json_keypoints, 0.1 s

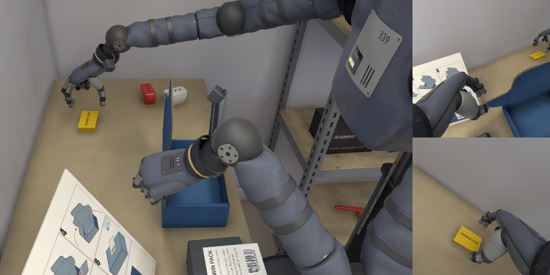R 716 -352 78, 0 0 -100, 100 5 0, 70, tips 15 4 124, 24 89 126, 6 89 125, -10 40 66, -21 39 60. L 475 94 205, 2 -38 -92, -100 -6 0, 22, tips 15 -28 124, 24 -65 125, 6 -66 126, -10 -40 66, -21 -39 60. Base. Camera 457 594 723, -9 -78 -63, -100 4 8
{"right": {"points": [715.3, -351.4, 198.3, 670.4, -354.0, 78.2, 760.6, -349.1, 78.4], "thumb": [14.9, 3.9, 124.2], "index": [23.7, 89.4, 125.5], "middle": [6.0, 89.0, 125.2], "ring": [-9.6, 39.9, 65.9], "little": [-21.0, 39.1, 59.5]}, "left": {"points": [472.2, 139.5, 315.9, 453.7, 92.7, 205.0, 495.5, 95.1, 204.9], "thumb": [14.9, -28.4, 124.0], "index": [23.6, -65.0, 125.2], "middle": [5.9, -65.6, 125.6], "ring": [-9.8, -40.2, 66.0], "little": [-21.3, -39.3, 59.7]}, "base": [0.0, 0.0, 0.000]}

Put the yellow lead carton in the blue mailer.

{"right": {"points": [717.6, -351.0, 177.1, 672.9, -353.5, 57.0, 762.7, -348.6, 57.1], "thumb": [15.0, 4.0, 124.3], "index": [23.6, 89.4, 125.5], "middle": [6.0, 89.2, 125.2], "ring": [-9.7, 40.3, 65.4], "little": [-21.6, 39.2, 59.1]}, "left": {"points": [472.2, 139.5, 316.0, 453.6, 92.7, 205.0, 495.5, 95.1, 205.0], "thumb": [15.0, -28.3, 124.1], "index": [23.6, -65.1, 125.2], "middle": [5.9, -65.6, 125.7], "ring": [-10.7, -40.4, 65.9], "little": [-21.0, -39.3, 60.2]}, "base": [-0.1, 0.0, 0.000]}
